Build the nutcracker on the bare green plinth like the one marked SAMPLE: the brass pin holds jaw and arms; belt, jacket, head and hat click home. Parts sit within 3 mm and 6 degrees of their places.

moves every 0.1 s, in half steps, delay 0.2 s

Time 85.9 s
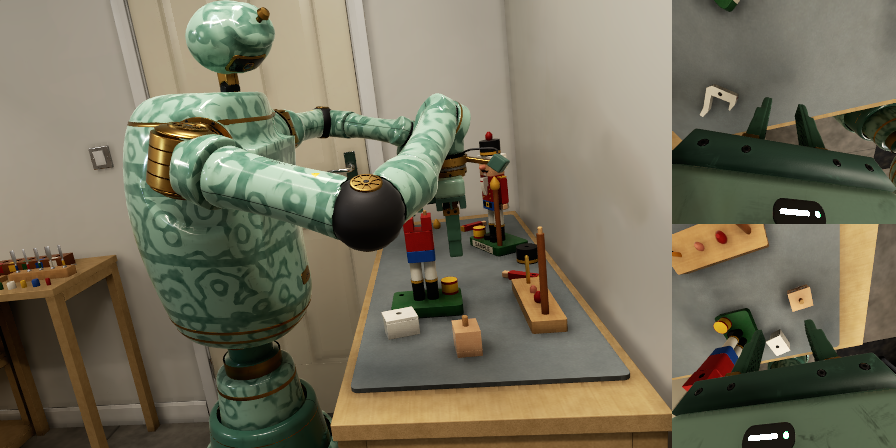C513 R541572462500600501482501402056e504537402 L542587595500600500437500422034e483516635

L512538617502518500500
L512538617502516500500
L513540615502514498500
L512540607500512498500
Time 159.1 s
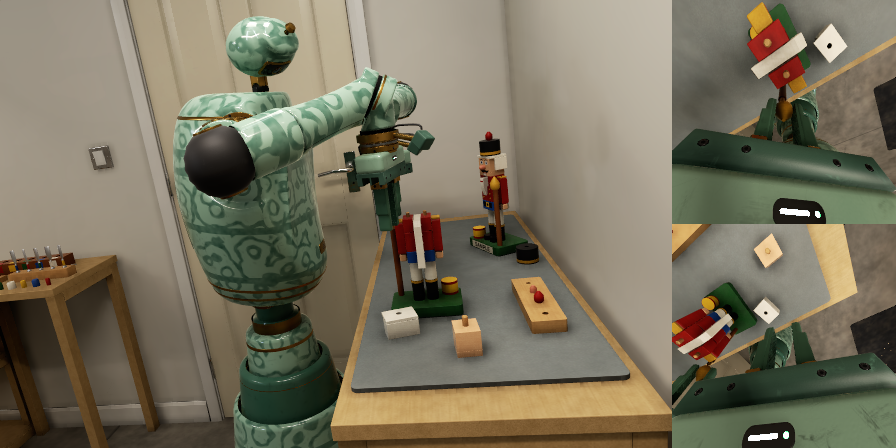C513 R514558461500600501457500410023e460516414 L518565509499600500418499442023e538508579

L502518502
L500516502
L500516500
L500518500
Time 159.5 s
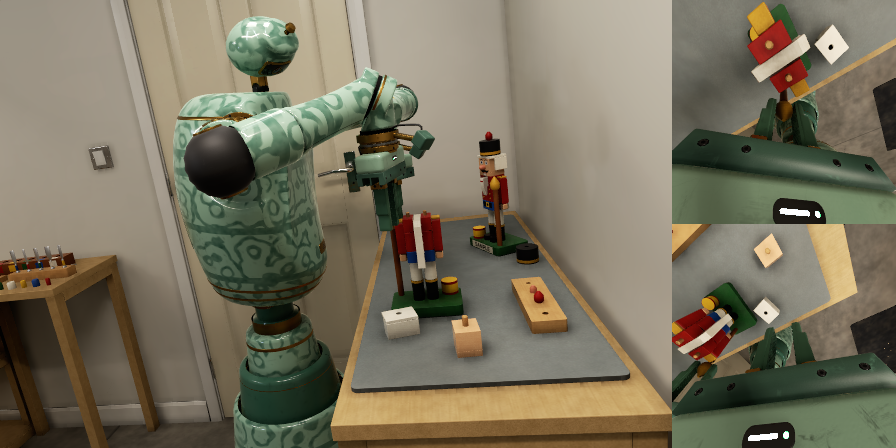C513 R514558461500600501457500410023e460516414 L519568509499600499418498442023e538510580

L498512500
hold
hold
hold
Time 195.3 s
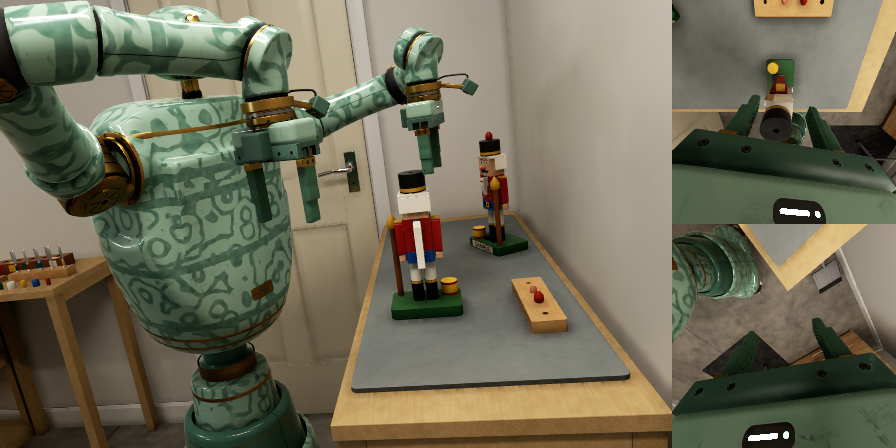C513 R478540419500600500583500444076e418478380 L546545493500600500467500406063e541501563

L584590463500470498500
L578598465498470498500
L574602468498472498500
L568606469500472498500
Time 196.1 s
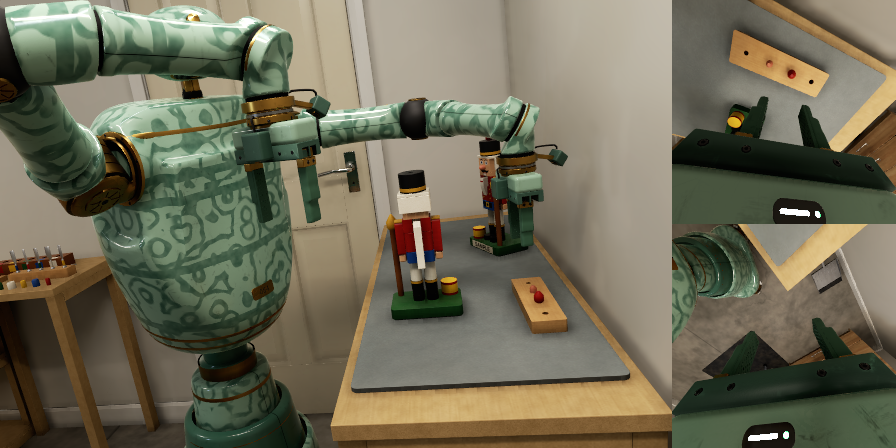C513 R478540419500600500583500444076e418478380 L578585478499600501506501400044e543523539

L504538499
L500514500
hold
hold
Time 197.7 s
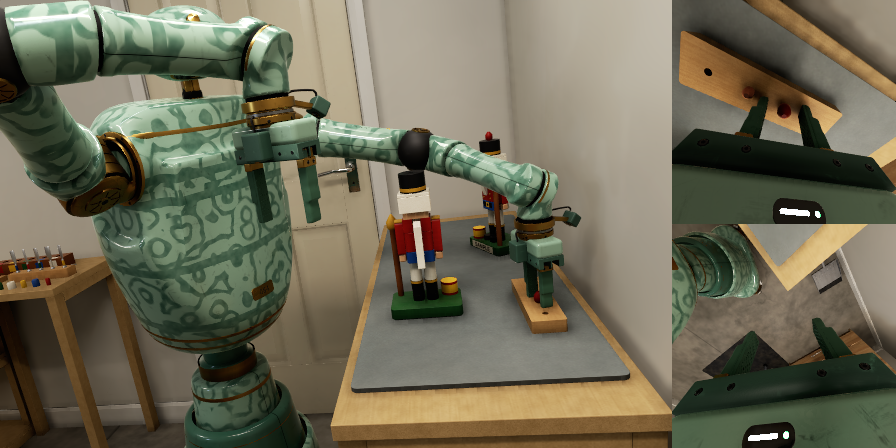C513 R478540419500600500583500444076e418478380 L580609477500600501511501401044e540535533

L500500500
hold
hold
L498486500
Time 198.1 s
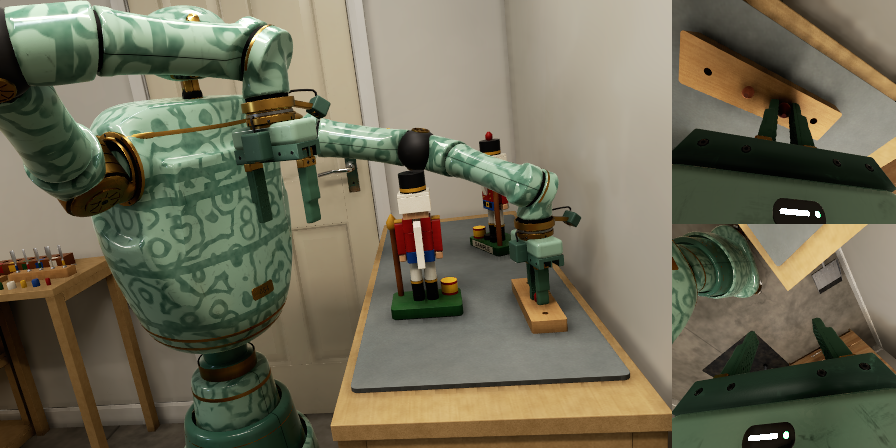C513 R478540419500600500583500444076e418478380 L580609477500600501511501401016e540535533

L498472500
L494454503
L489438508
L476416513
L464398517500500500500
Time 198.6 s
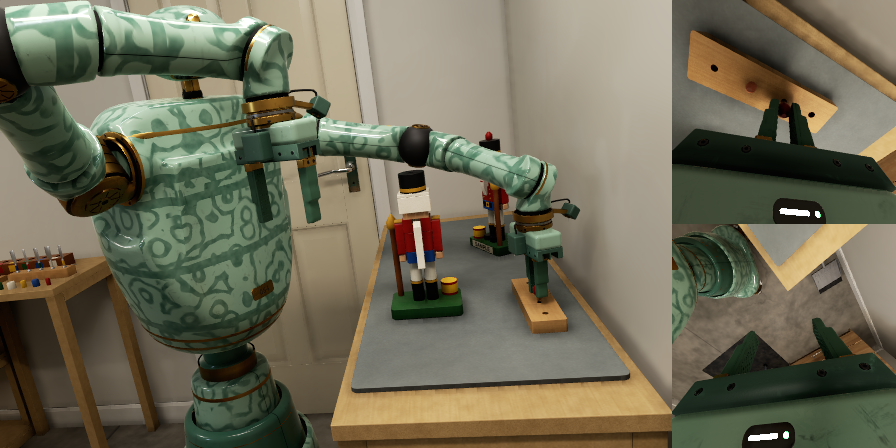C513 R478540419500600500583500444076e418478380 L580602477500600501511501401016e542530537

L456390520
L453388522
L453388522
L453390522
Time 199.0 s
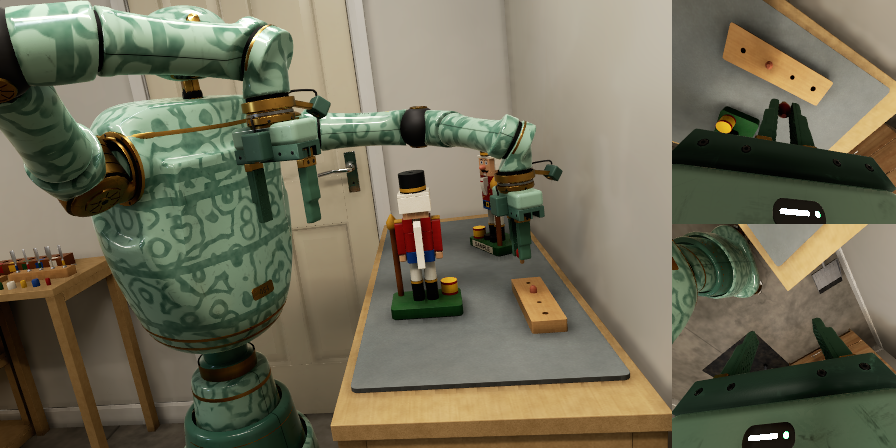C513 R478540419500600500583500444076e418478380 L572581480501600500511500401016e544518548

L451390525500502502500
L449392525
L441396528
L432404531
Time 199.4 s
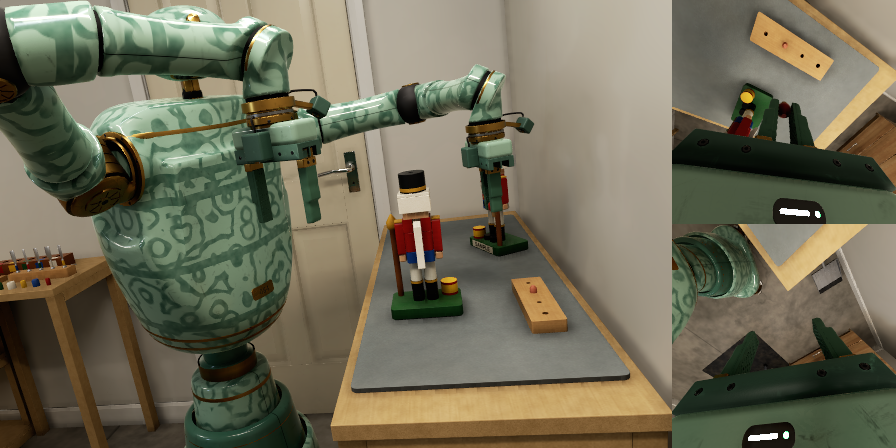C513 R478540419500600500583500444076e418478380 L562558485501600499510499401016e543505556

L420418537
L409434542
L403452545
L405470545
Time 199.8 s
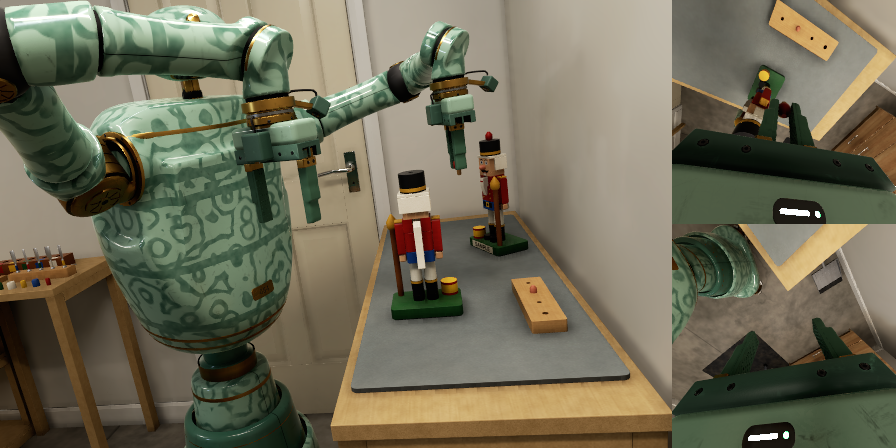C513 R478540419500600500583500444076e418478380 L548539492501600499510499401016e539494565

L434498531
L466522515
L488522504
hold
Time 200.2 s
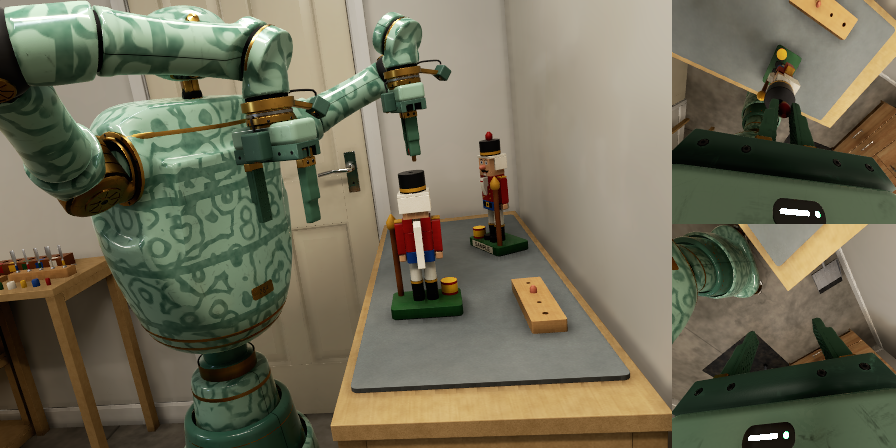C513 R478540419500600500583500444076e418478380 L531535500501600500510499400016e536491572

hold
L498498502
L498500502500502500500
L500504500
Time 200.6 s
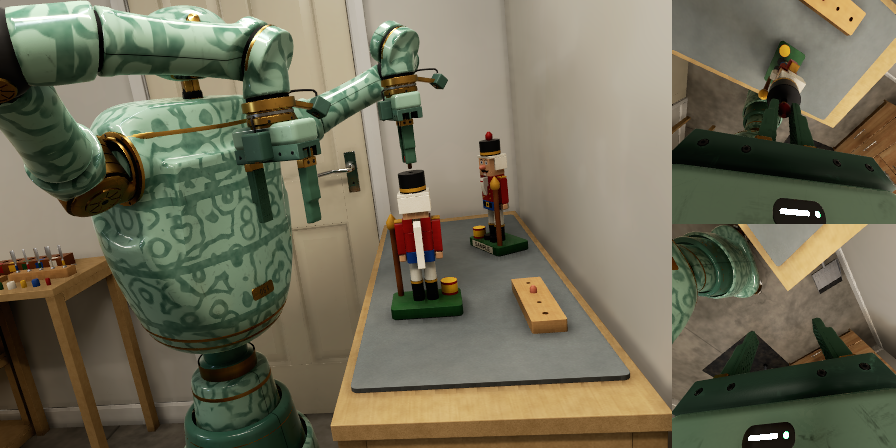C513 R478540419500600500583500444076e418478380 L531537500500600500510500401016e536492572

L500508500500502500500
L500512500
L498514500
L498516500
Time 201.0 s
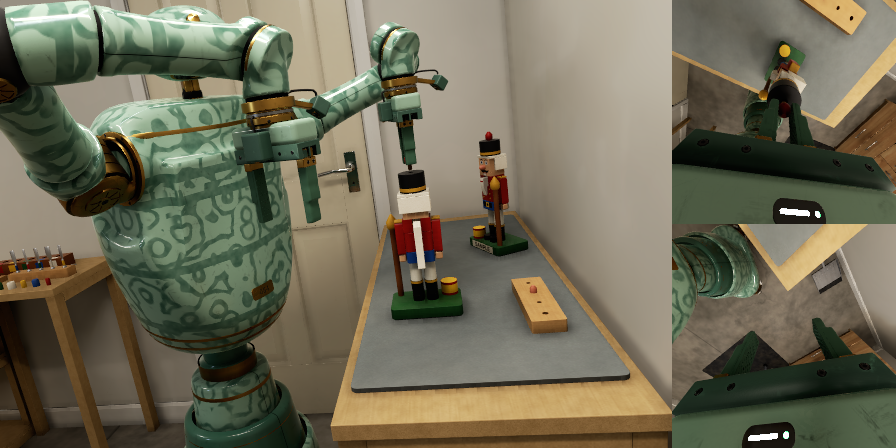C513 R478540419500600500583500444076e418478380 L531539500500600500509500400016e536493572

L498516500
L500510502
L500504502
hold
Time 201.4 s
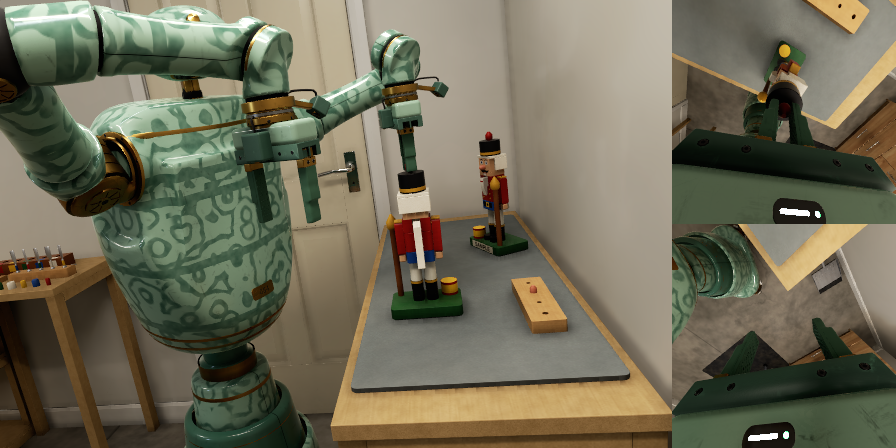C513 R478540419500600500583500444076e418478380 L531542500500600500509500400016e537494572

hold
L500500500
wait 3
L500500502500500500516
hold
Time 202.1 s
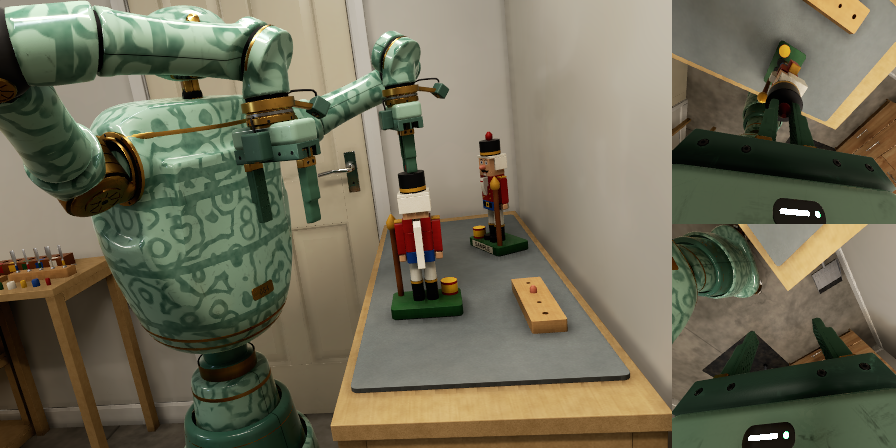C513 R478540419500600500583500444076e418478380 L531542500500600500509500400016e537494572

hold
L498498500
L498496500
L498476500
L502454500498500500500
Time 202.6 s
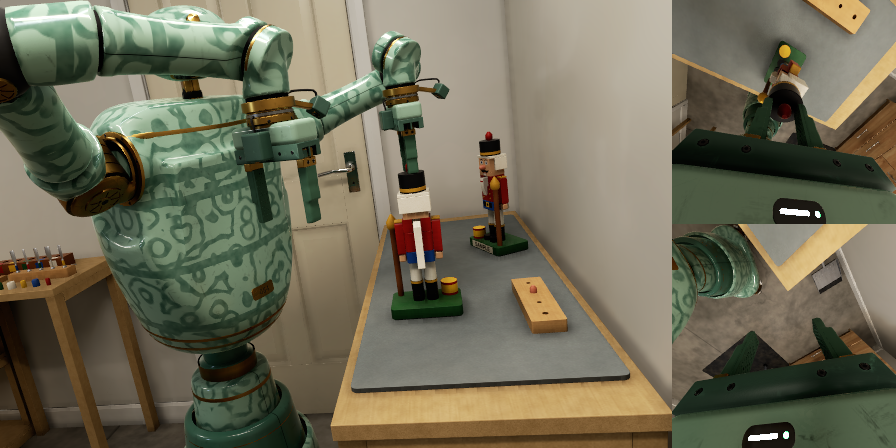C513 R478540419500600500583500444076e418478380 L531542500500600500509500400032e537494572

L524472499494490503500
L557514501488478504503
L579552500481466507500
L585570499475458507500
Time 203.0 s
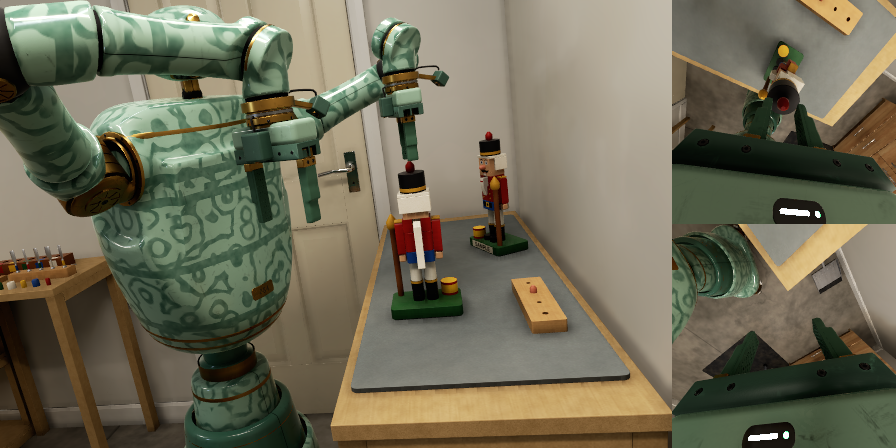C513 R478540419500600500583500444076e418478380 L534537500499600497514497401032e536494574

L582580497471450512500
L578582498470444514500
L572584496468442518500
L568586495467442523500
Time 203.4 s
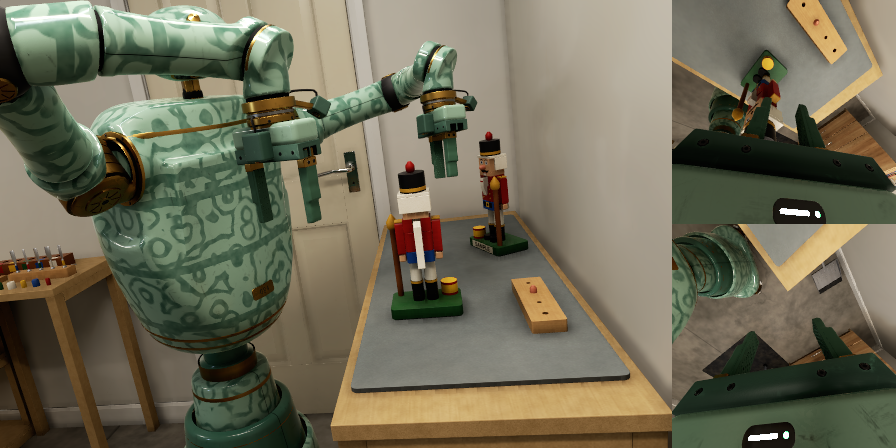C513 R478540419500600500583500444076e418478380 L552552499495598478545483413035e536507582

L564590496467444529500
L560592494468446531500
L560594496470448532500
L560594496472452534500
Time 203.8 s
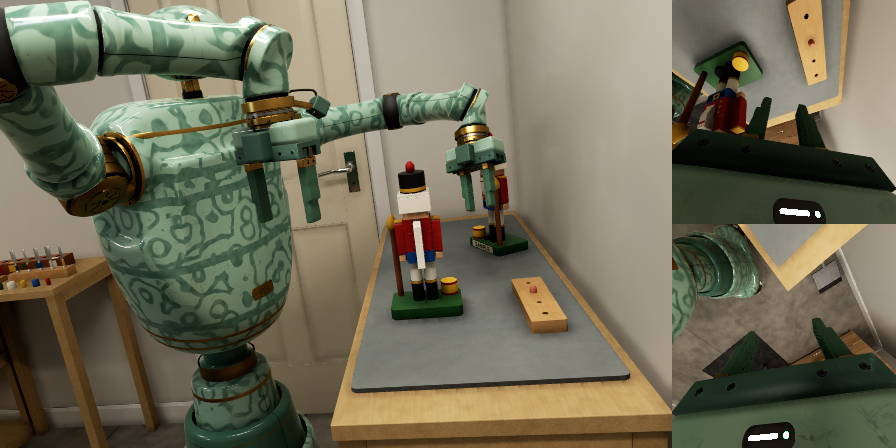C513 R478540419500600500583500444076e418478380 L566571498491589455580479443035e534517585

L558596494476458533500
L553594491480466529500
L539580487485476520500
L522558483489484511500
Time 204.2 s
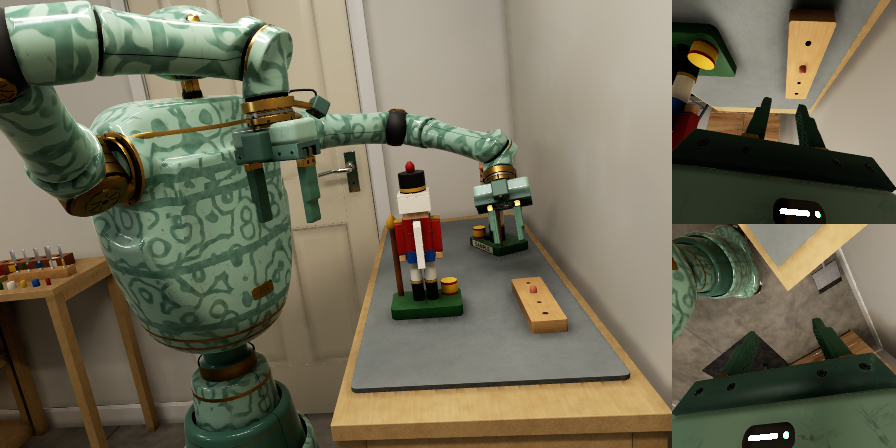C513 R478540419500600500583500444076e418478380 L578591497488576436597494475035e536529580

L508530485495492505500
L501510494
L500502498500500500500
hold
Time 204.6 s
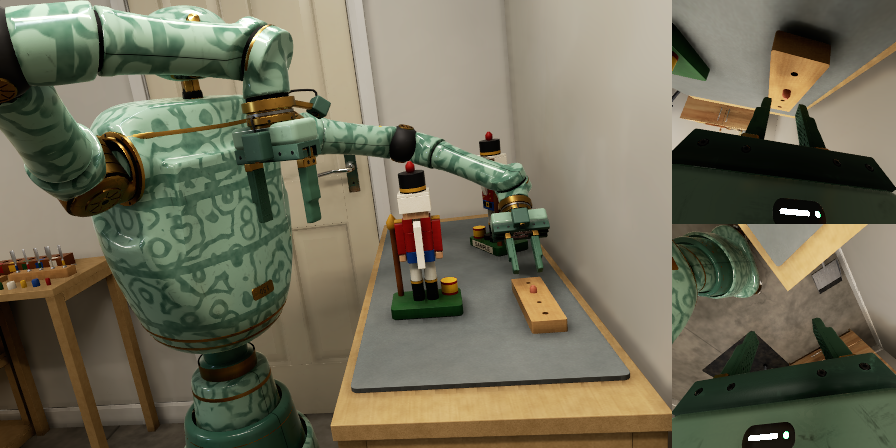C513 R478540419500600500583500444076e418478380 L582601494488571430599501485035e537535575

hold
L498506488
L499516476e500520482
L499520474500498498500e500524482
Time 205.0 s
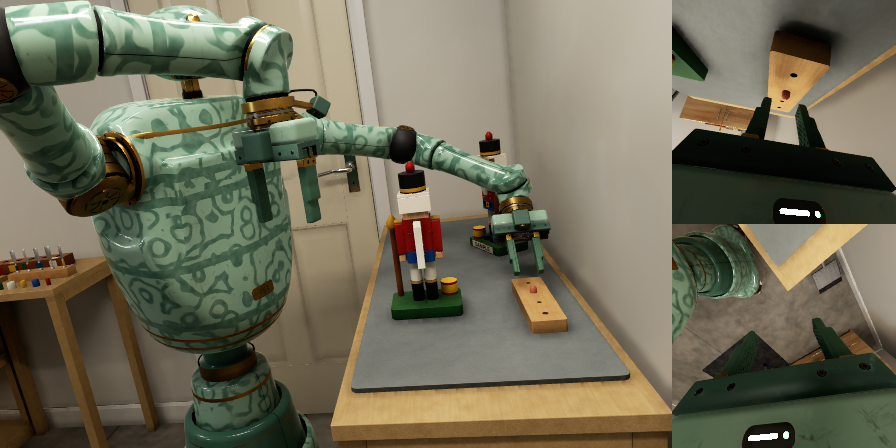C513 R478540419500600500583500444076e418478380 L583602494488571430599501485035e537535574

L497520478
L496516482
L496516482
hold
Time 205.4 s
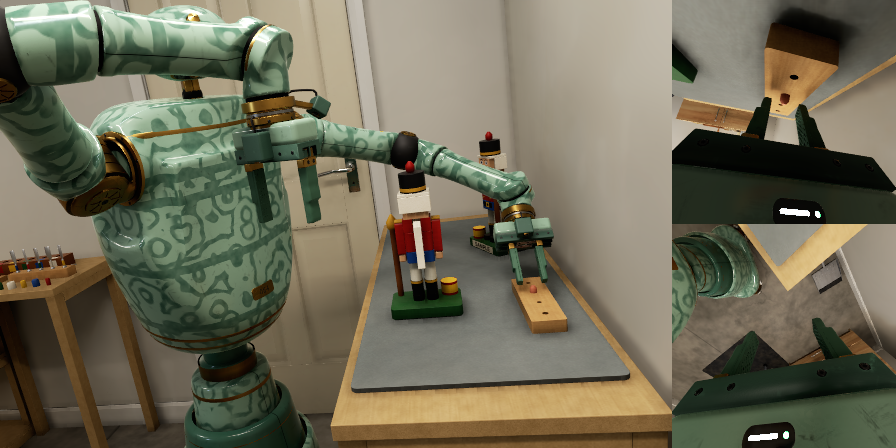C513 R478540419500600500583500444076e418478380 L582606489489571430599500485035e537539570

L499502496
hold
L498498500500500500465
hold
hold
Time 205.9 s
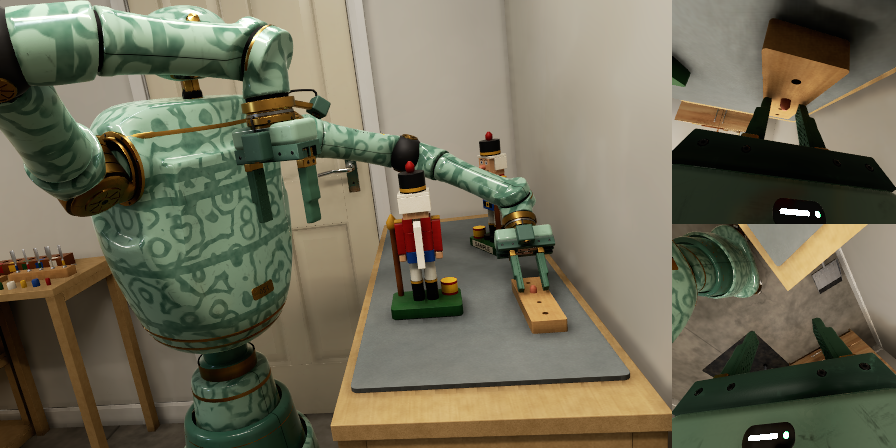C513 R478540419500600500583500444076e418478380 L582608487490571430599500485035e537540569

hold
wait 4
L500490500
L500480500
L500474502
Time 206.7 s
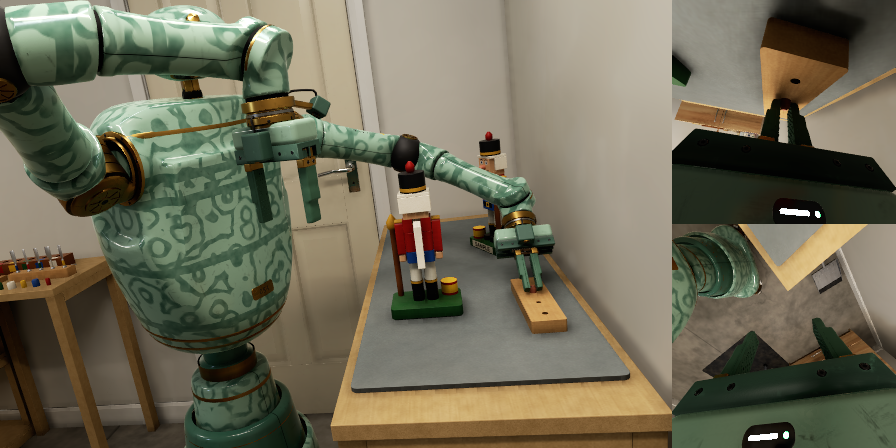C513 R478540419500600500583500444076e418478380 L582608487489571430599500485012e537540569

L496470503500504498500
L487462508498516488500
L476450515497532474500
L465448523493544465500
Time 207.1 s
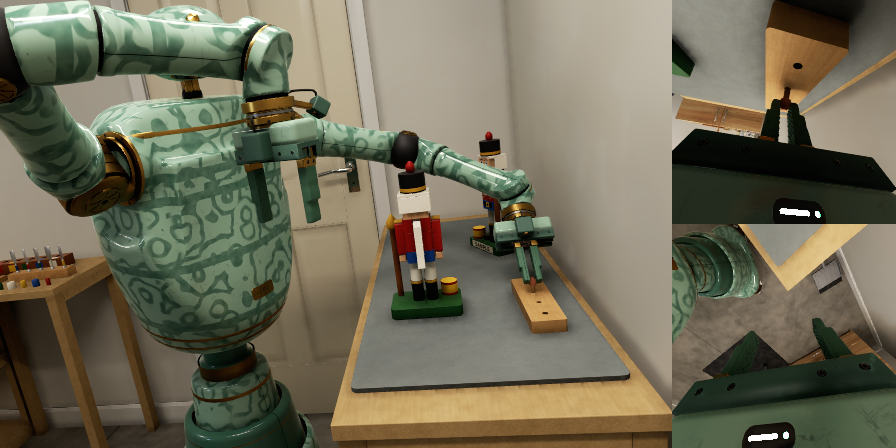C513 R478540419500600500583500444076e418478380 L581602487489571430599499483012e537536572

L457454528490552459500
L457462528490554457500
L459466526490556457500
L459468524488556457500
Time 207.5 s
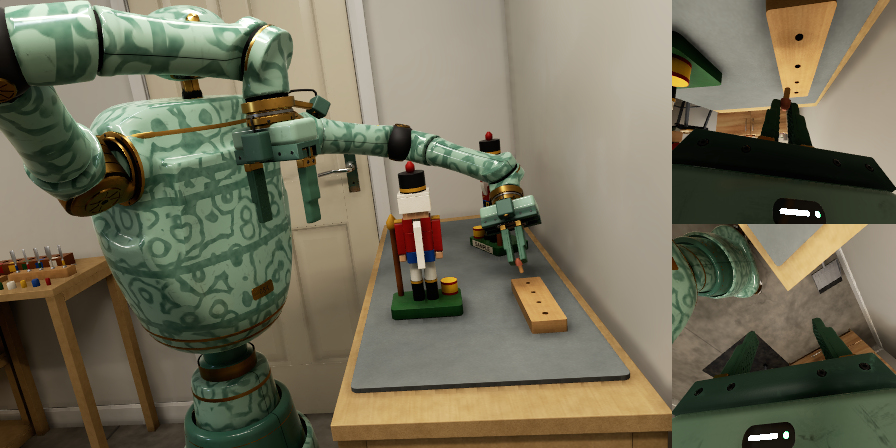C513 R478540419500600500583500444076e418478380 L574592492486571431584471453012e534532582

L461470523486554457500
L463470523486554455500
L463472523486554457500
L465474523486554457500
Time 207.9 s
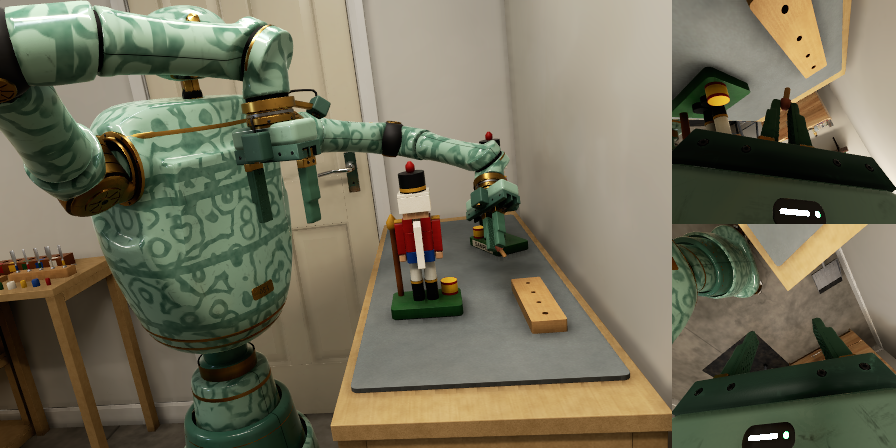C513 R478540419500600500583500444076e418478380 L566585498481570431546444431012e530530590

L464474521484554458500
L462474521484554456500
L462472521482554456500
L463472523482554458500
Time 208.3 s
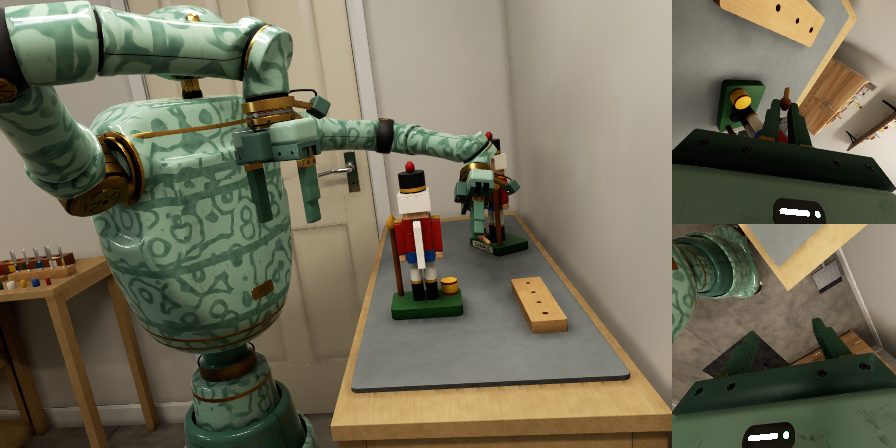C513 R478540419500600500583500444076e418478380 L558579502477570432496430429012e526528596

L463472523482554458500
L463472523480554458500
L461470523480554458500
L459470526478554458500
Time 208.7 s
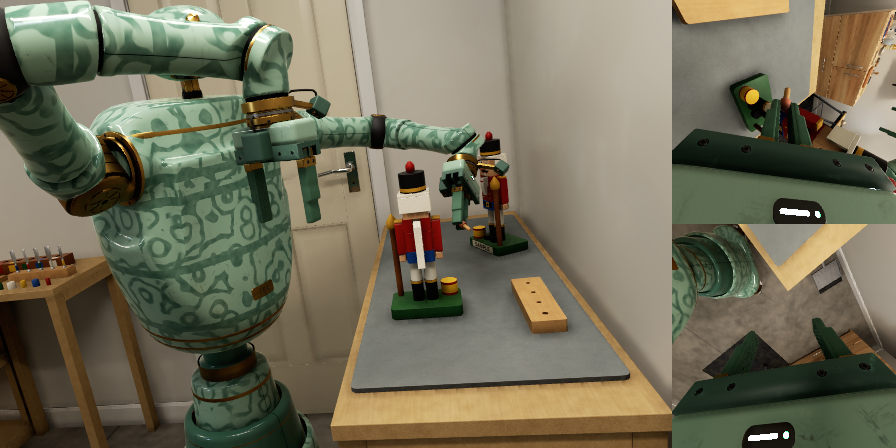C513 R478540419500600500583500444076e418478380 L551573507472569433449430450012e522524601

L455468526478554458500
L449462527476552459500
L445460526477550461500
L453466510482540468500
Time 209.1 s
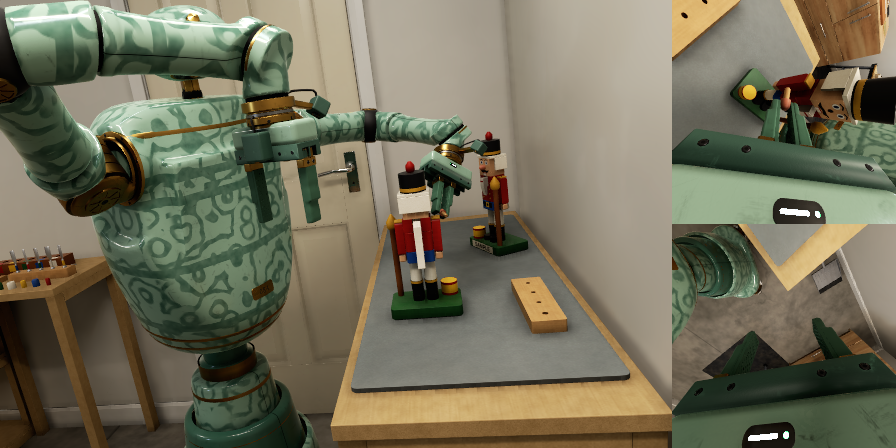C513 R478540419500600500583500444076e418478380 L542567512467568434416447487012e516518607

L465478493489526479500
L481488490495512491500
hold
hold
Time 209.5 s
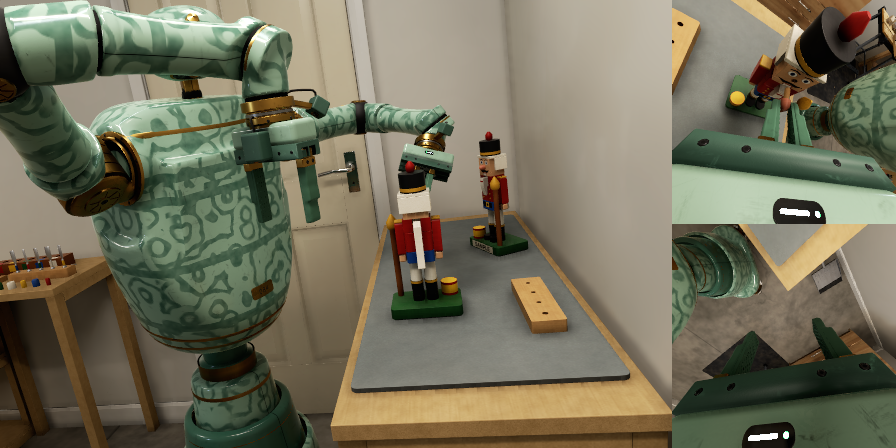C513 R478540419500600500583500444076e418478380 L533561514464567436408465515012e513515610

hold
L499500496500502500500
L499500490502502500500
L499500490
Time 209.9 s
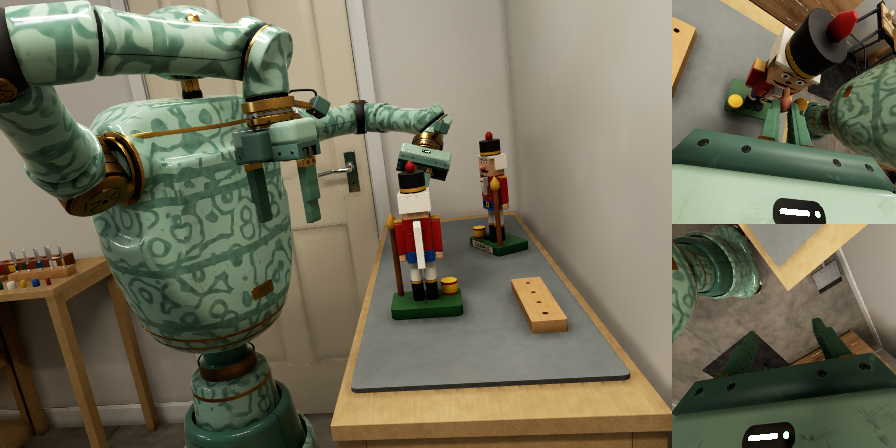C513 R478540419500600500583500444076e418478380 L532560514464567435408465516012e513515609

L497500490
L497500490
L497500492
hold
